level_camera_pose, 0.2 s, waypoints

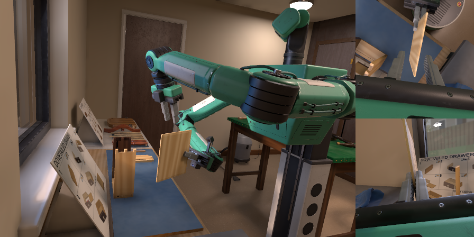R 56 295 843, -67 -36 -65, -67 -7 74, 5. L -8 152 793, 25 94 23, 68 0 -73, 36. Base. Camera 506, 2 19 98, 100 -9 0
R514574461433464435433493574005 L498538448525594523568500427036 B500500500

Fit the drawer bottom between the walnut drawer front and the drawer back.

R513572461433462436431499572000
